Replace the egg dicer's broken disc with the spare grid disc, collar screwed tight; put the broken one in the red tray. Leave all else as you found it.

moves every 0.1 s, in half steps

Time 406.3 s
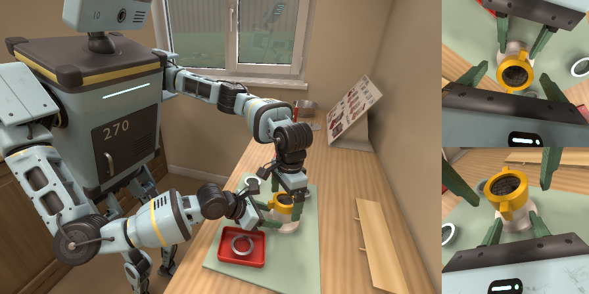C529 R539623367584550522526499403057e418606335 L544615368500600500464500593110e509556437

L504502499498384501500
L504502499498384501500
L502504499498384501500
L502504499497384499500
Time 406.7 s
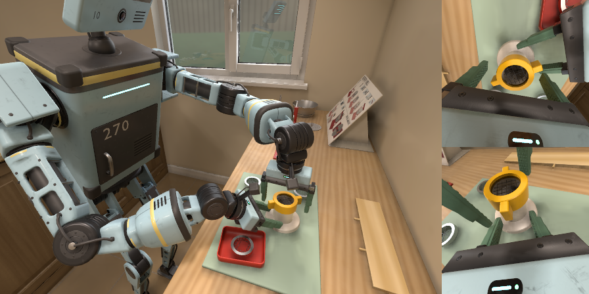C529 R539623367584550522526500403057e418606335 L544615368500600500405500531110e509557436

L502502499497384499500
L504500499497384499500
L504502499498384501500
L502504499498384501500
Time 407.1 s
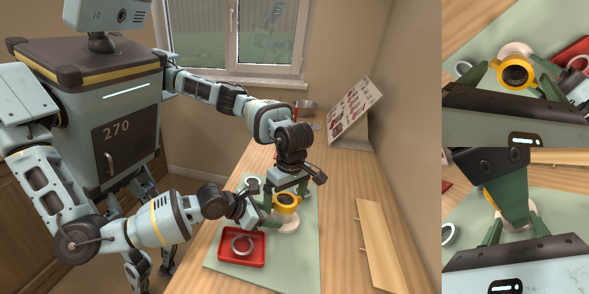C529 R539623367584550522526500403057e418606335 L544615368500600500416500445110e509557436

L502502499497384499500
L504502499497384499474
L504502499498384501500e495512498
L502504499498386501500
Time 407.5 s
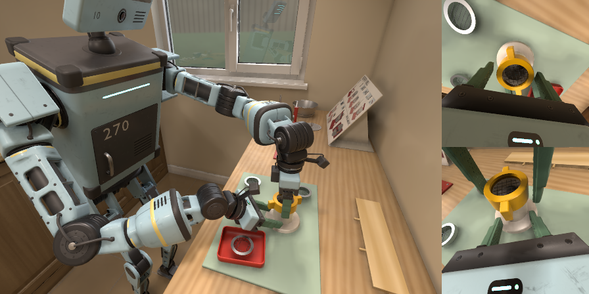C529 R539623367584550522526499403057e418606335 L544615368500600500489500401084e508559436

L502504499498420501500
L504500499500466500500
hold
hold
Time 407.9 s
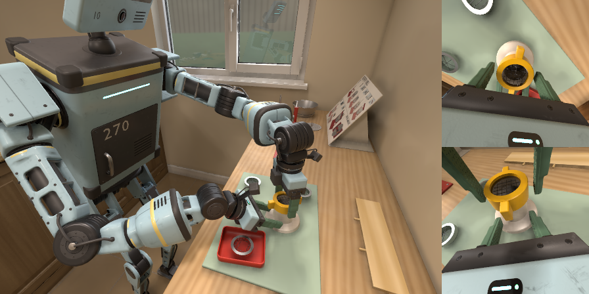C529 R539623367584550522526500403057e418606335 L544615368500600500515500401084e508559436

L504500500
L504498500500500500475
hold
hold
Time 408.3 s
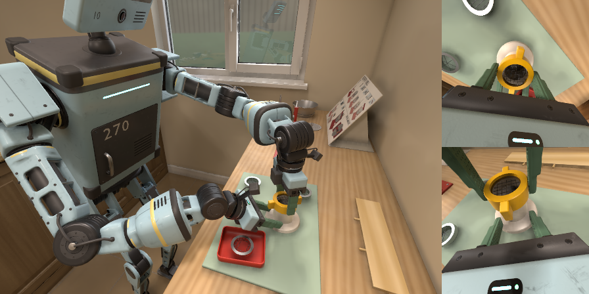C529 R539623367584550522526500403057e418606335 L544614368500600500515500401069e508559436

hold
L502502499500508500500
L502502499500546500500
L502504499503588501500
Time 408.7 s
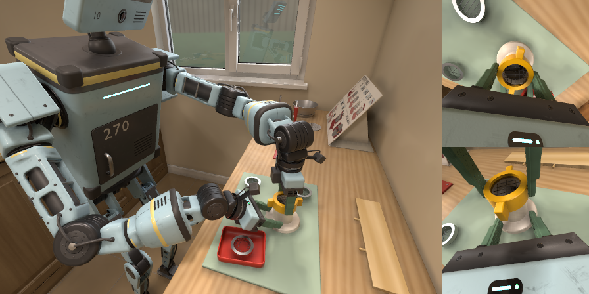C529 R539623367584550522526500403057e418606335 L544614368500600500491500400069e508559436

L502504499503606501500
L502504499503608501500
L503504501504608500500
L503504501504610500500
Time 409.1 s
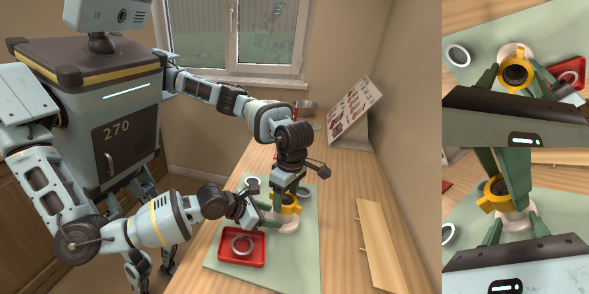C529 R539623367584550522526500403057e418606335 L544614368500600499427499432069e509558437

L503504501506610498500
L503504501506608498500
L504504500504608499500
L504504500503608497500
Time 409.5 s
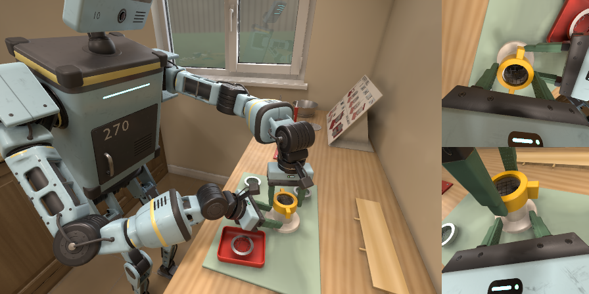C529 R539623367584550522526500403057e418606335 L544614368499600499402499518069e509557437

L504504500503608497500
L504504500503610497500
L504504500503608497500
L504504500502606499500
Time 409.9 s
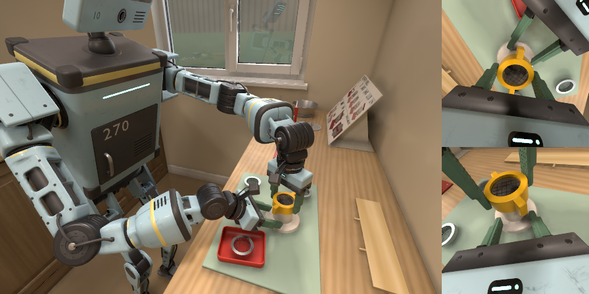C529 R539623367584550522526500403057e418606335 L544615368500600500447500585069e509556436

L504504500502592499500
L504504500502574499500
L503504501503562501500
L503504501503554501500
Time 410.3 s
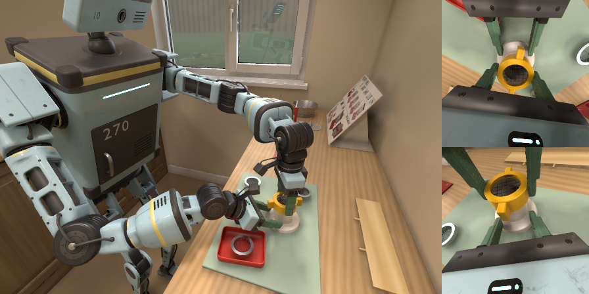C529 R539623367584550522526500403057e418606335 L544615368500600499500501600069e509555437

L503504501503542501500
L504504500502534499500
L504504500502526499500
L502504499503520501500
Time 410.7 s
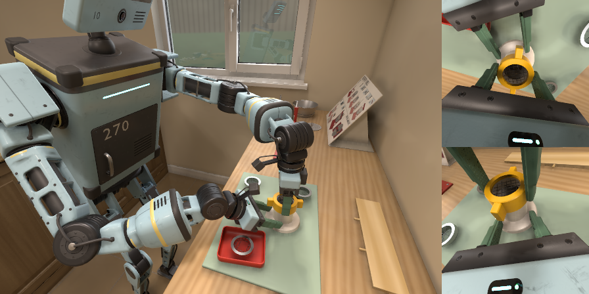C529 R539623367584550522526500403057e418606335 L544615368500600499521501598068e509555437

hold
hold
hold
L502504499502504499515
hold
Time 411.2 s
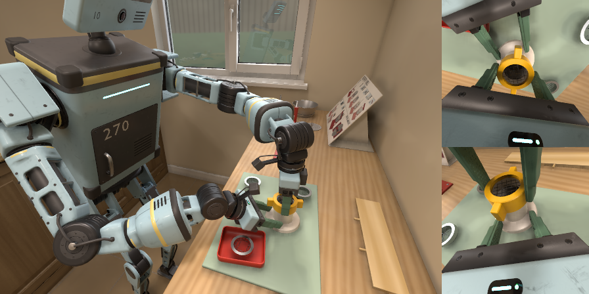C529 R539623367584550522526500403057e418606335 L544615368500600500524500597072e509555437

hold
hold
R500526500 L502496499
R500520500 L502490499
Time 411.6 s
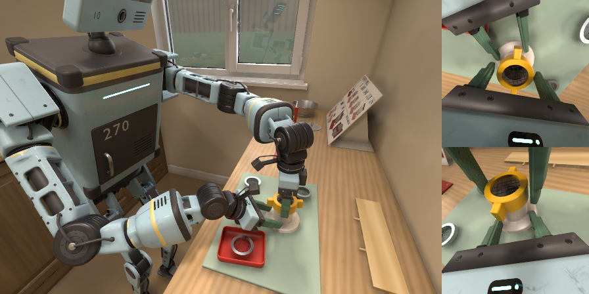C529 R539623367583550522526500403057e418606335 L544614368500600500525500597083e509555437

R496508500 L504480500
R489490498 L503466501
R474468495500500504532 L501454504494500496500
R457446489 L499448509485500489500e532490560
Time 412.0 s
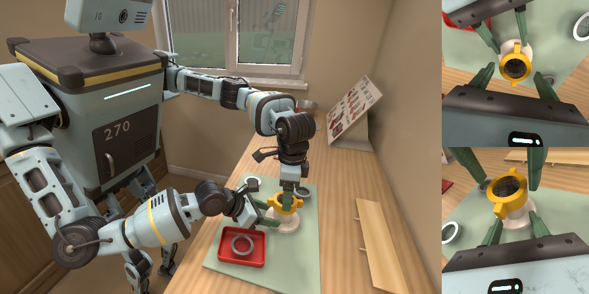C529 R536620366582553522526500403063e417606333 L545607369502600498525501597083e512551440

R446448487499500503500 L500454515478500483500
R446456487500500504500 L499464520472500477500
R448462488 L500472522469500476500
R450462487500498504500 L499470524466500473500
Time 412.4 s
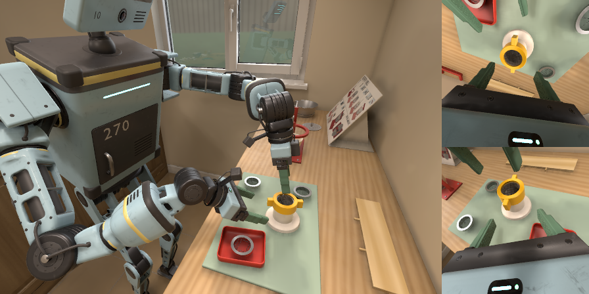C529 R524609363581554521526500403088e410605326 L545598373519596479526516595083e520551460

R453464488 L498464527462502468500
R458468491500500504500 L497460531456502464500
R469478493 L495458532453502462500
R483486494 L495458530456502464500
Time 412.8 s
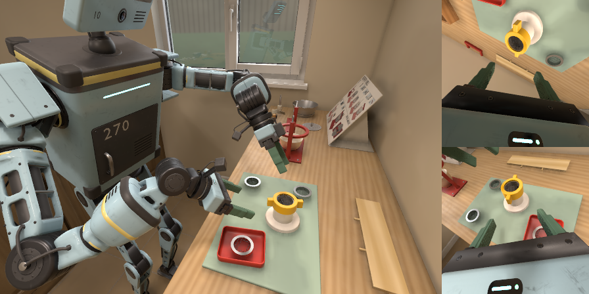C529 R515602361580557521526500403088e406603321 L545588380545575451534536587083e522554483

R492496497 L494468524468502472500
R497500499 L497480514478502483500
L498492505488500492500
R500502500 L499500503
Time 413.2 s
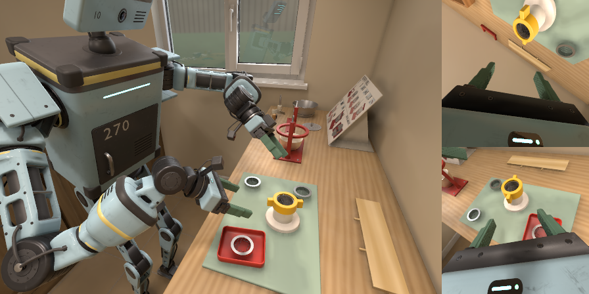C529 R513601360579557521526500403088e405603320 L544583383555557439541546579083e521558493

hold
L502502499
hold
hold
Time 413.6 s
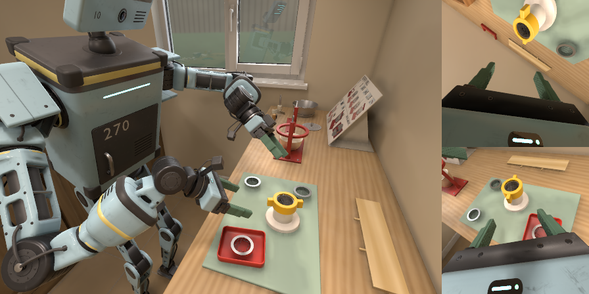C529 R513601360579557521526500403088e405603320 L545583383555557439541545579083e521558493

L498502501
hold
L498500501
hold
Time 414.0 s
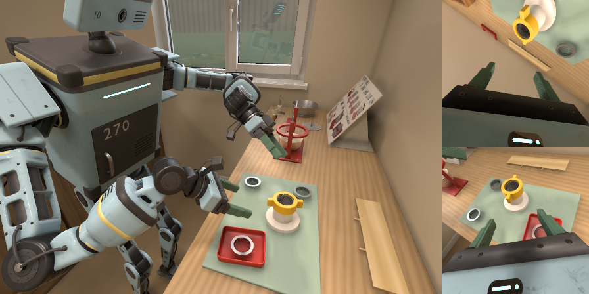C529 R513601360579557521526500403088e405603320 L544583384555557439540545579083e521558493

hold
hold
hold
hold
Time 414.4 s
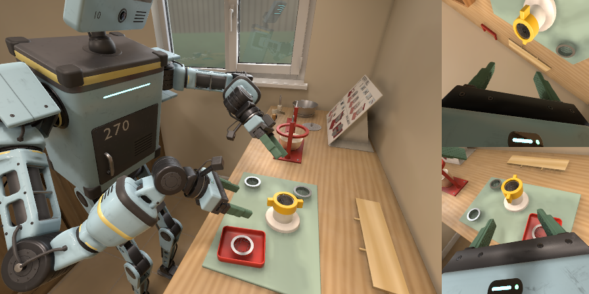C529 R513601360579557521526500403088e405603320 L544583384555557439540545579083e521558493

hold
